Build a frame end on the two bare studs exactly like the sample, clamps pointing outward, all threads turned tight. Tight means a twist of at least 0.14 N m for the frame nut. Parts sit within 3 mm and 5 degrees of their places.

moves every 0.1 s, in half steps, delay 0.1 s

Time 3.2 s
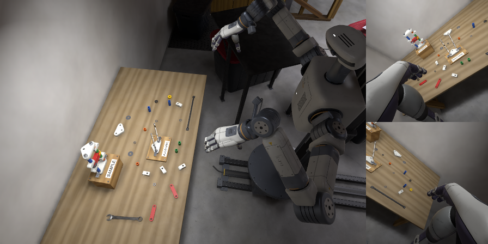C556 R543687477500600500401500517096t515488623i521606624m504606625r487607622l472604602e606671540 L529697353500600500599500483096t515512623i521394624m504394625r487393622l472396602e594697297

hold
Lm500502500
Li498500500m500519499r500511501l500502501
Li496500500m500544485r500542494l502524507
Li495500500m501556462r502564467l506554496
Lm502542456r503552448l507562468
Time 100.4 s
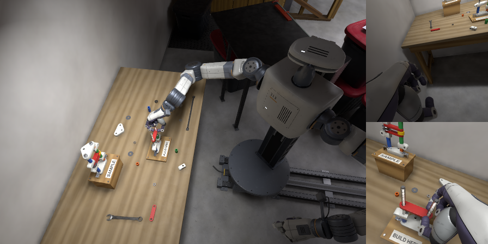C556 R454758406496592460401503516006t518531607i518560609m507545563r490543556l478541551e506741496 L588756297489594533597503523016t518474607i517432608m506456574r490460566l479461559e696706306

R500536500
R500518500e504500506
hold
R500502500
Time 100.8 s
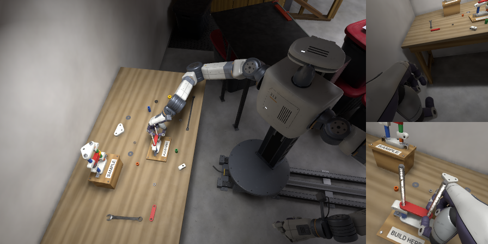C556 R454767406496591459401502516006t518531607i518560609m507545563r490543556l478541551e508743498 L588756297489594533597503523016t518474607i517432608m506456574r490460566l479461559e696706306

hold
hold
hold
Rt500502499i501496499
Rt501500500i500499500
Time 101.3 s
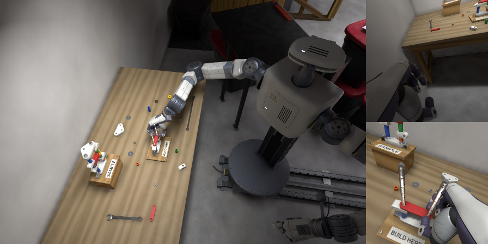C556 R454767406495591459401502516006t518531607i518560609m507545563r490543556l478541551e508744498 L588756297489594533597503523016t518474607i517432608m506456574r490460566l479461559e696706306

Rt500498500i500502500
Rt499495500i499505499
Rt498489500i498512499m500499503r500499502l500499502
Rt499490501i499512499m500499507r500497503l500499504
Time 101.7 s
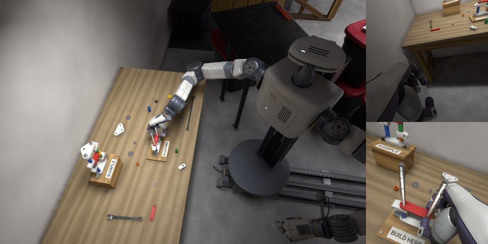C556 R454767406495591459401502516014t517526607i517565608m507545563r490543556l478541552e508743498 L588756297489594533597503523016t518474607i517432608m506456574r490460566l479461559e696706306

Rt499495500i499507500m500498507r500498506l500499503
Rt500499499m500499507r500499503l501499505
Rt500501499m500500505r500500502l501499504
Rr500500502l501499504
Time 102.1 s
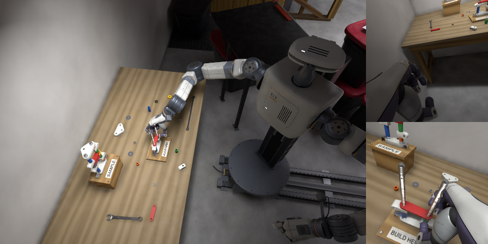C556 R454767406495591459401502516022t517521607i516573608m507543571r490541561l478540556e508743498 L588756297489594533597503523016t518474607i517432608m506456574r490460566l479461559e696706306

Rl500500502
Rr500500502
R500496502r500500502l500500501
R502488508r500500502
R504478524m500500501r500500502
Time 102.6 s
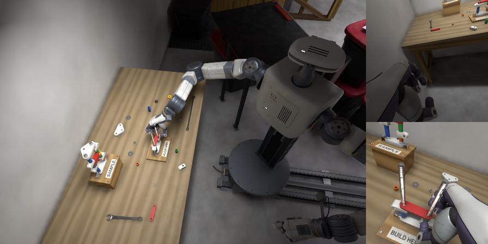C556 R454767406496591459401502516022t517521607i516572608m507544574r490540564l478539559e508743498 L588756297489594533597503523016t518474607i517432608m506456574r490460566l479461559e696706306

R507472544500496500500r500500502
R507476570502490500500
R510486596502484500500
R510496610502478500500
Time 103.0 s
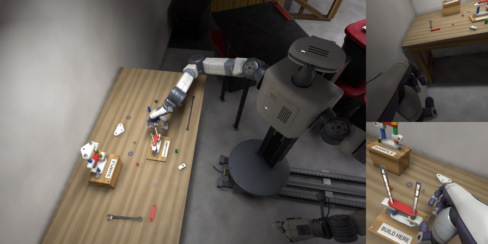C556 R455762419498591460401502510021t517522607i516572608m507544574r490540566l478539560e513735512 L588756297489594533597503523016t518474607i517432608m506456574r490460566l479461559e696706306

R510504616500474500500
R510510612500474500500
R510512612502474500500
R510512608502474500500e559344535
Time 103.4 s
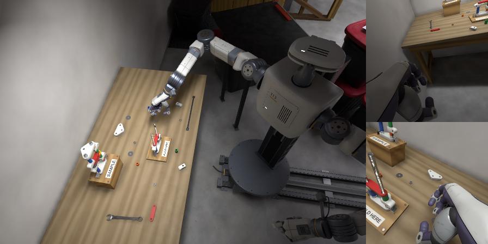C556 R458764442505592461400502492021t517522607i516572608m507544575r490540566l478539560e526705531 L588756298489594533597503523016t518474607i517432608m506456574r490460566l479461559e696706306

R508512608500474500500
R508510606500476502500e548416511
R504510602500478502500e546466519
R506510596500478502500e544506527
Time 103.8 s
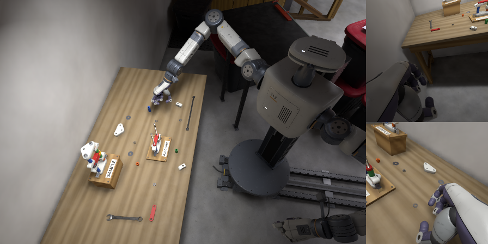C556 R459766463510592463403501476021t517522607i516572608m507544575r490540566l478539560e536687535 L588756297489594533597503523016t518474607i517432608m506456574r490460566l479461559e696706306

R508514598502474500500e547526533
R510518606502472500500
R512524602500472502500
R514530594500474502500
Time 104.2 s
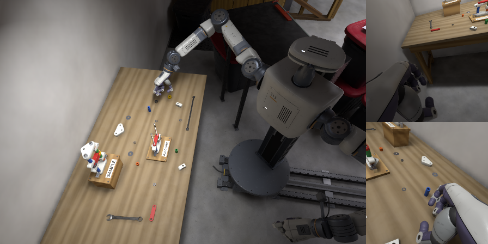C556 R461770484516592465409500459021t517522607i516572608m507544575r490540566l478539560e544693541 L588756297489594533597503523016t518474607i517432608m506456574r490460566l479461559e696706306

R513538570502480502500
R511542544502486500500
R508538520
R504526506
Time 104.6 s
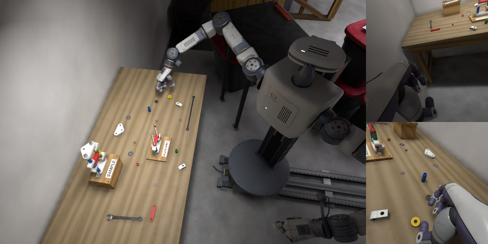C556 R463777495519593468413500450021t517521607i516572608m507544575r490540566l478539560e545697542 L588756297489594533597503523016t518474607i517432608m506456574r490460566l479461559e696706306

R502512498
hold
hold
hold
R504508496
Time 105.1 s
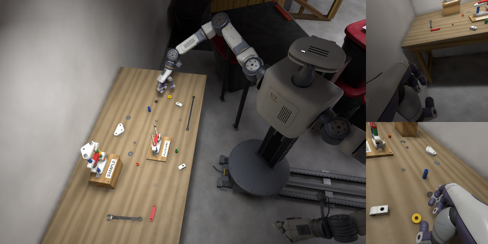C556 R464779494519593468413500450021t517521607i516572608m507544575r490540566l478539560e545698542 L588756297489594533597503523016t518474607i517432608m506456574r490460566l479461559e696706306

R508520490
R510534484500498500500
R512542482
R510546484
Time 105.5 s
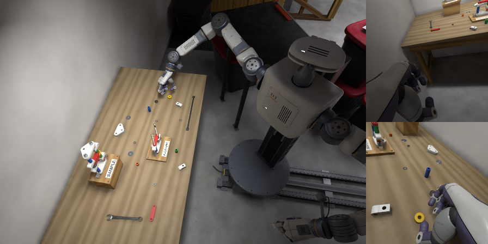C556 R465784492519593468414500449021t517521607i516572608m507544575r490540566l478539560e543699541 L588756297489594533597503523016t518474607i517432608m506456574r490460566l479461559e696706306

R506540490
R502526496
R502514500
hold
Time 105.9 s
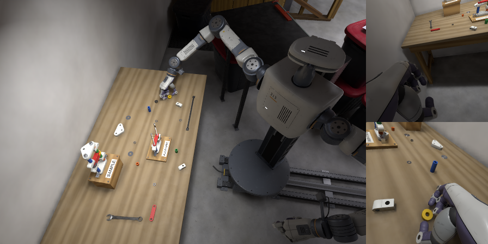C556 R466790490519593468414500449021t517521607i516572608m507544575r490540566l478539560e541701541 L588756297489594533597503523016t518474607i517432608m506456574r490460566l479461559e696706306

hold
hold
Rt501505500i501494500
hold
Ri501494500
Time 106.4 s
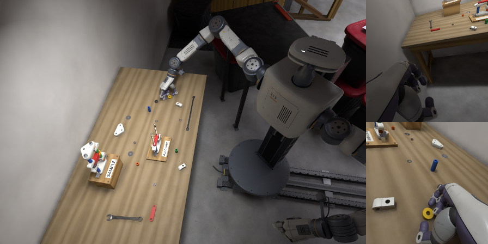C556 R467791490519593468414500449018t517524607i517570608m507544575r490540566l478539560e541701541 L588756297489594533597503523016t518474607i517432608m506456574r490460566l479461559e696706306

Rt500502500i501494500
Ri501494500
Rt500502500i501494500
Rt500499499i500499499
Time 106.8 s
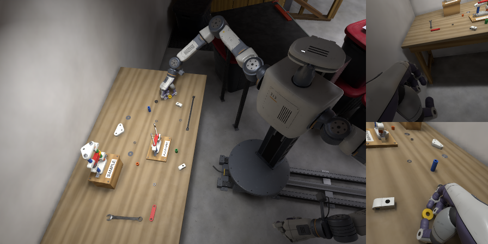C556 R467791490519593468414500449012t517527607i518563608m507544575r490540566l478539560e541701541 L588756297489594533597503523016t518474607i517432608m506456574r490460566l479461559e696706306

Rt500502499i500498498m500500498r500500499l501500499
Rt500503498i500497497m500500497r500500497l501500497
Rm500500497
R498496498t500504499i501495499m500500497r500500497
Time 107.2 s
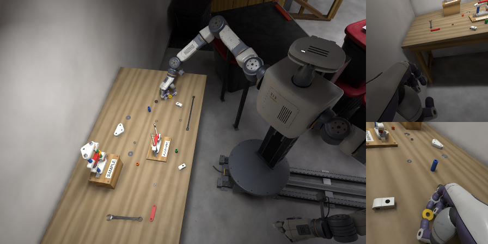C556 R467791490519593468414500449011t517527606i518562608m507544572r490540564l479539558e541701541 L588756297489594533597503523016t518474607i517432608m506456574r490460566l479461559e696706306

R498486498i501494498m500500497r500500497l501500497
R492472490500502500500m500500497
R480462474m500500497r500500497
R465456453500504500500m500500497r500500497l500500498
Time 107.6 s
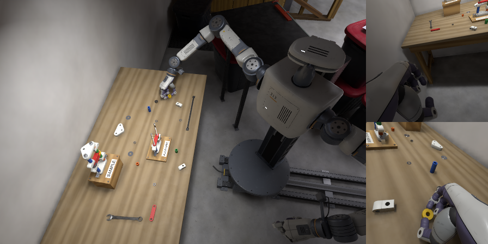C556 R465787489519593468413500450010t518528607i518563608m507544569r490540561l479539555e541700541 L588756297489594533597503523016t518474607i517432608m506456574r490460566l479461559e696706306

R453454431500504500500
R445454415500506500500t500502498i501495498m500500497r500501498l500501498
R440456409500506500500t500500498i501496498m500501498l500501499
R440460409500508500500m500501500r499502500l500501500
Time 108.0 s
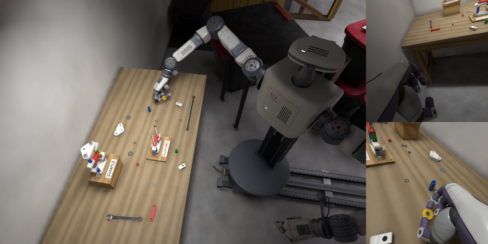C556 R456778475518593468412501453010t518528607i518563609m507544565r491540558l479540553e534702536 L588756297489594533597503523016t518474607i517432608m506456574r490460566l479461559e696706306

R442460409498508500500t499500499m500500502r499501501l500500501
R442462409498508502500r500500502l500500502
R440462409500506502500
R442462409500506500500
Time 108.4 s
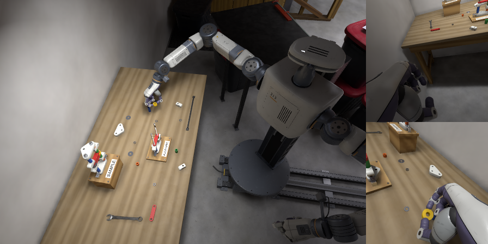C556 R444770456516593466410500457011t517527606i518562608m507544567r490541559l478540554e523711529 L588756297489594533597503523016t518474607i517432608m506456574r490460566l479461559e696706306

R442462409500506500500
R442462407500506500500
R442462409e439530419
R442462407500504502500e441518413
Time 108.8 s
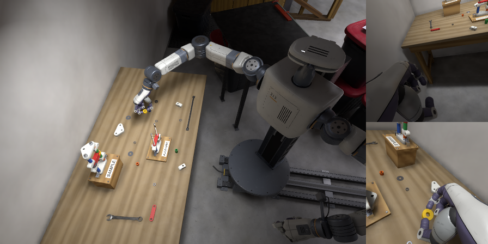C556 R434764440515593466408500460011t517527606i518562608m507544567r490541560l479540554e513719519 L588756297489594533597503523016t518474607i517432608m506456574r490460566l479461559e696706306

R442462409500504502500e442508407
R442464407
R442462407500502500500m500500501
R442462407t500502499
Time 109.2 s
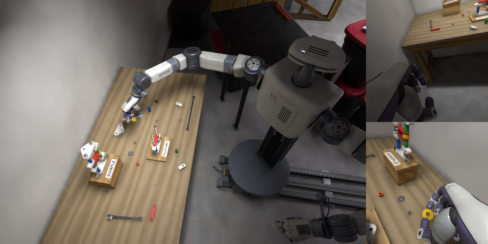C556 R421755420515593465407500462011t517527606i518562608m507544567r490541560l479540554e499721494 L588756297489594533597503523016t518474607i517432608m506456574r490460566l479461559e696706306

R442460409500500502500i500496498
R449460413500496502500t500503499i500495498m500500499r499501499l500500499
R459460423500490502500m500500498r499501498l500501498
R471460432500486502500t500503498m500500497
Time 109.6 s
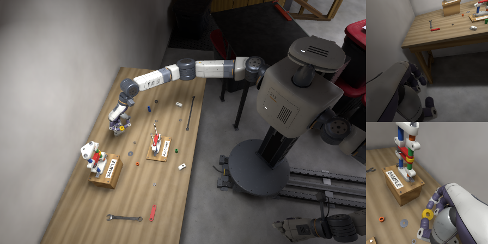C556 R410747402515593465408500460010t518528607i518563608m507544567r490541560l478540554e493716468 L588756297489594533597503523016t518474607i517432608m506456574r490460566l479461559e696706306

R505462458500486502500i501494497m500500497r500501498l500501498
R546462485500486502500m500501498r500501498
R572466513500486500500t499503498m500501498r500501498e504510594
R592468524500490500500e510510614
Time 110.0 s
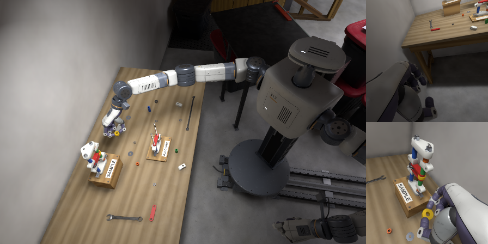C556 R414739394518593467413499451010t518528607i518563608m507545564r490543557l478542552e493713469 L588756297489594533597503523016t518474607i517432608m506456574r490460566l479461559e696706306

R605474530e518510620
R613480532
R613484534
R607490534
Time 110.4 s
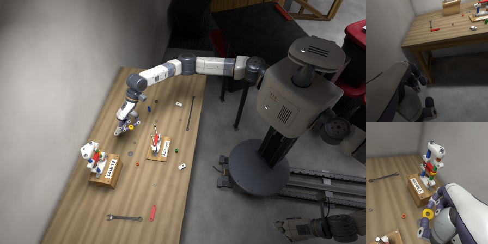C556 R434734399518593468414499448010t518529607i518563608m507545563r490543556l478542551e497715491 L588756297489594533597503523016t518474607i517432608m506456574r490460566l479461559e696706306

R595498532500502498500
R576508527
R556514519
R530516509
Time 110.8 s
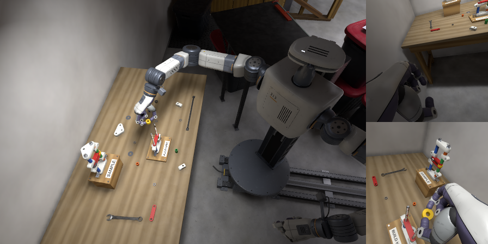C556 R451734405518593468414499450010t518529607i518563608m507545563r490543556l478542551e503715503 L588756297489594533597503523016t518474607i517432608m506456574r490460566l479461559e696706306

R512514504t499501499i501495498
R504510502500500498500t499500499i501496498m500499502r500500501l501500501
R502504500m500499503r500499502l501499502
Rm500499504r500499503
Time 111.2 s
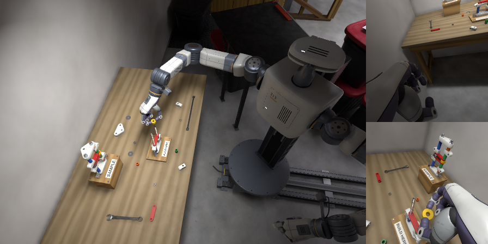C556 R454736406518593468414499449010t517528607i518563608m507545563r490543557l478542552e504716505 L588756297489594533597503523016t518474607i517432608m506456574r490460566l479461559e696706306

Rl500499502
hold
R500504500
R500508500502500498500
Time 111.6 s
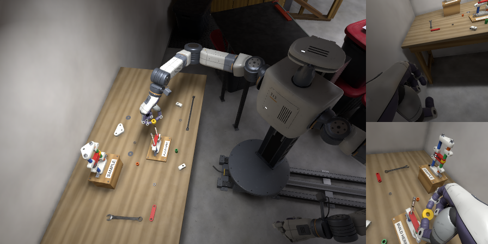C556 R454736406519593468414500449010t517528606i518563608m507544567r490542559l478540554e504716505 L588756297489594533597503523016t518474607i517432608m506456574r490460566l479461559e696706306

R500510502
R500510500502500498500
R500510500
R500510500
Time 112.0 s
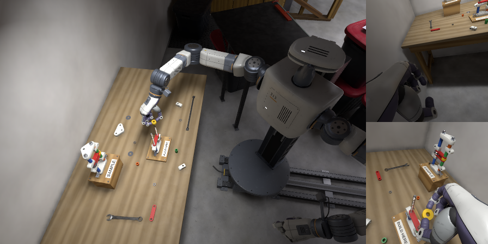C556 R454738406520593469414501449010t517528606i518563608m507544567r490542560l478540554e504716505 L588756297489594533597503523016t518474607i517432608m506456574r490460566l479461559e696706306

R498508500
R498508500
R500508500
R500508500
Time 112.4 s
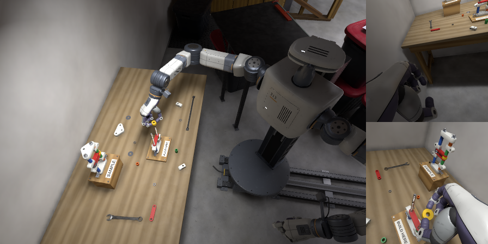C556 R454740406520593469414501449010t517528606i518563608m507544567r490542560l478540554e504717505 L588756297489594533597503523016t518474607i517432608m506456574r490460566l479461559e696706306

hold
hold
hold
R500512500
R502526500
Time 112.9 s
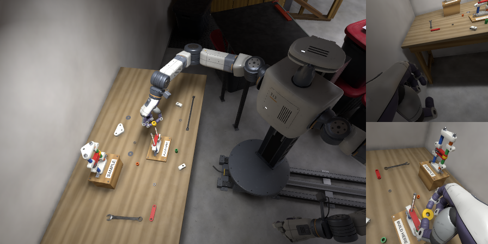C556 R454740406520593469414501449010t517528606i518563608m507544567r490542560l478540554e504717505 L588756297489594533597503523016t518474607i517432608m506456574r490460566l479461559e696706306

R500546500
R500560500
R500576502
R500582502
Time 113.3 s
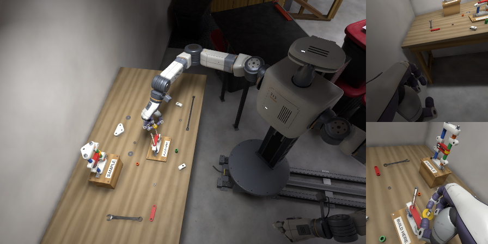C556 R454750406520593469414502449010t517528606i518563608m507544567r490542560l478540554e505720506 L588756297489594533597503523016t518474607i517432608m506456574r490460566l479461559e696706306

R500572500e504510504
R500556500
R500532500
R500520500
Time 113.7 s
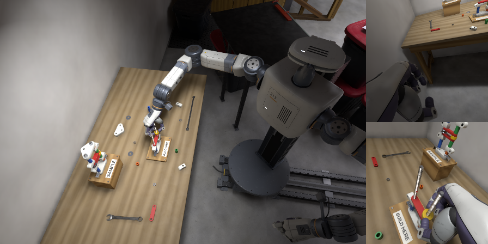C556 R454763406520593469414501449010t517528606i518563608m507544567r490542560l478540554e506722507 L588756297489594533597503523016t518474607i517432608m506456574r490460566l479461559e696706306

hold
hold
hold
Ri500497499m500500501r500500501
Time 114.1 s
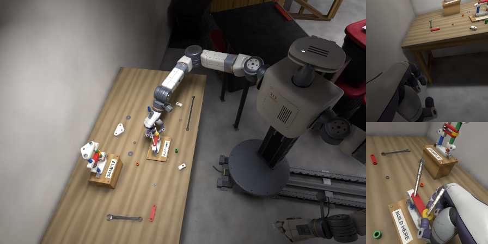C556 R454765406520593469414501449010t517528606i518563608m507544567r490542560l478540554e506722507 L588756297489594533597503523016t518474607i517432608m506456574r490460566l479461559e696706306

Ri500499500r500500501
Rt500499500i500501500m500500499r500500499
Rt500496500i500503500m500500499r500500499
Rt500494501i500505499
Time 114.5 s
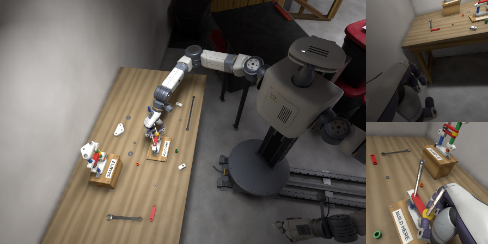C556 R454765406520593469414501449012t517526607i518564608m507544567r490542559l478540554e506722507 L588756297489594533597503523016t518474607i517432608m506456574r490460566l479461559e696706306

Rt499493500i499508499m500500503r500500502l500500502
Rt500498500i499506500m500500505l501498503
Ri499503500m500500506
Rr500500502l501499503
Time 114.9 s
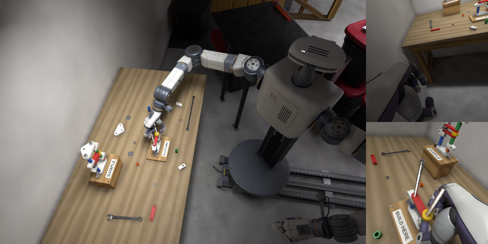C556 R454765406520593469414501449021t517521607i517571608m507544570r490542561l478539556e506722507 L588756297489594533597503523016t518474607i517432608m506456574r490460566l479461559e696706306

Rm500500503r500500502
Rr500500502
Rr500500502l500500501
hold
R498492504r500499501
R494484512r500499501
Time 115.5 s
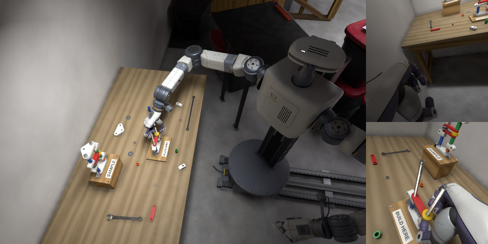C556 R454765406520593469414501449020t517522607i517571608m507544574r490542565l479539559e506722507 L588756297489594533597503523016t518474607i517432608m506456574r490460566l479461559e696706306

R484474528
R475472548r500499501
R463480571
R456494589500498500500
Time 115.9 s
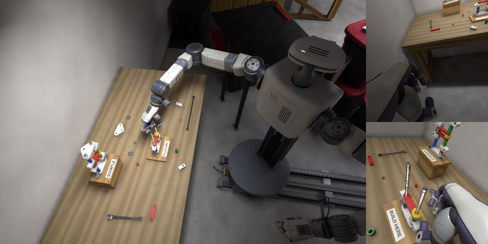C556 R449760415520593469414501449020t517522607i517571608m507544574r490540566l479539559e508720511 L588756297489594533597503523016t518474607i517432608m506456574r490460566l479461559e696706306

R454510599
R454518601500496502500
R454520599
R452520599502498502500
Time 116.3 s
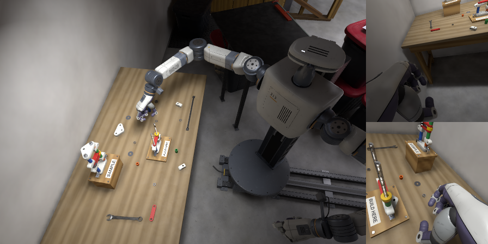C556 R440762435520593469415501448020t517522607i517571608m507544574r490540566l479539559e513718518 L588756297489594533597503523016t518474607i517432608m506456574r490460566l479461559e696706306

R452520599502498502500
R454522597502496502500
R459520587
R467516571
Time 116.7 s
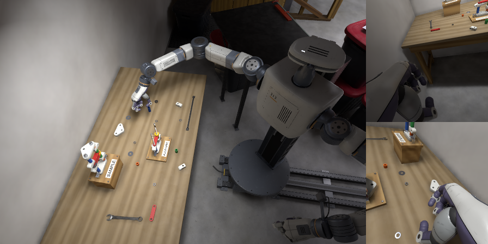C556 R431766454520594470416501446020t517522607i517571608m507544574r490540566l479539559e514718519 L588756297489594533597503523016t518474607i517432608m506456574r490460566l479461559e696706306

R477512550
R485508536
R490504518
R496502506500498500500
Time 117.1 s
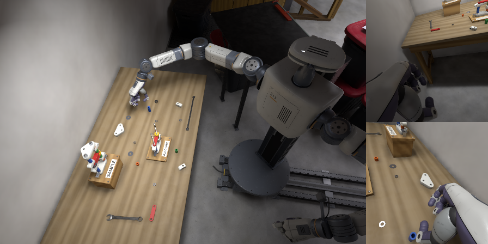C556 R427768462519594471416500446020t517522607i517571608m507544574r490540566l479539559e514719519 L588756297489594533597503523016t518474607i517432608m506456574r490460566l479461559e696706306

hold
hold
hold
B503497504
B511488517
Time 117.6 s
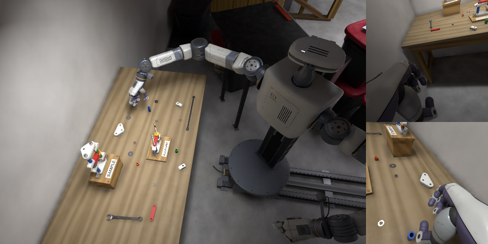C556 R427768462520594471416500445020t517522607i517571608m507544574r490540566l479539559e513719518 L588756297489594533597503523016t518474607i517432608m506456574r490460566l479461559e696706306

B521477532
B527471540
B524473535
B514484521
